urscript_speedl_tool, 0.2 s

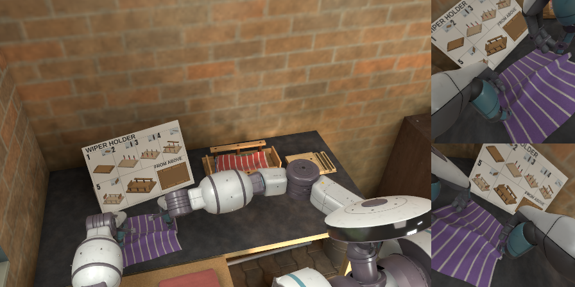R -196 1201 978, -1 100 0, -35 0 94, 7, tips 21 45 153, 30 73 154, 5 71 154. L -373 1233 928, 0 100 0, 8 0 -100, 50, tips 21 -22 153, 30 -92 155, 6 -93 154. Base. Camera 1261, -1 63 77, 100 1 0

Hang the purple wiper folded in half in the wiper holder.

speedl(in_tool([-0.011, 0.040, 0.002, 0.00, -0.04, -0.04]), a=5) # right
rq_move(224) # right
set_thumb([0.000, 0.000, 0.000]) # right
set_index([0.000, -0.005, -0.005]) # right
set_middle([0.000, 0.000, 0.000]) # right
speedl(in_tool([-0.002, -0.024, -0.033, 0.00, 0.00, 0.00]), a=5) # left
rq_move(184) # left
set_thumb([0.001, -0.021, 0.000]) # left
set_index([0.000, 0.035, 0.000]) # left
set_middle([0.000, 0.032, 0.000]) # left
set_base([0.000, 0.000, 0.00])
